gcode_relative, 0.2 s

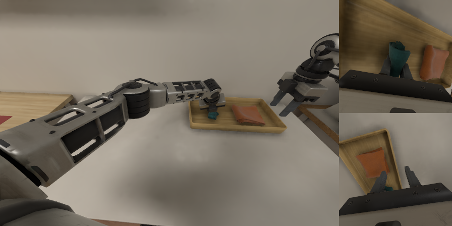R 538 -316 163, 1 0 -100, -99 -16 -1, 50. L 615 -101 39, 44 -26 -86, 9 -94 33, 22. Base. Camera 120 19 450, 70 17 -69, 23 -97 0

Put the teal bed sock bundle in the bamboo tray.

T2 G91 G1 X0.3 Y-0.3 Z-2.0 A0.1 B0.1 C0.0 S52.8
